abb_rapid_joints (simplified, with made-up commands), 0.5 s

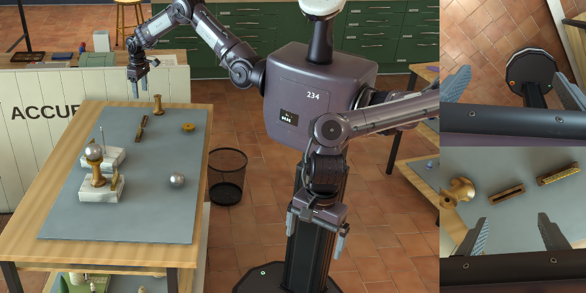R joints 7 124 -100 71 3 53 -21, 21 -784 164, 0 0 -100, 95 30 0, 66. L joints 139 39 -132 104 -74 33 146, 479 229 270, 0 0 -100, 0 -100 0, 110. Torso joints 795. Base. Camera 1243 510 1031, -68 -49 -54, -59 80 2
T_ROB_R: MoveAbsJ [6.9,124.1,-100.1,71.0,3.1,52.6,-20.6], v10, fine, tool0;
T_ROB_R: g_MoveTo 66.1;
T_ROB_L: MoveAbsJ [138.7,39.0,-132.4,104.3,-73.5,32.8,146.2], v10, fine, tool0;
T_ROB_L: g_MoveTo 110.0;
Set_torso [795.4];
Set_base [0.0,0.0,0.0];

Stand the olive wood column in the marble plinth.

T_ROB_R: MoveAbsJ [27.7,117.2,-125.6,58.5,8.6,55.3,-24.5], v300, fine, tool0;
T_ROB_L: MoveAbsJ [138.6,38.9,-132.4,104.1,-73.5,32.8,146.1], v10, fine, tool0;
Set_base [-0.2,0.0,0.0];
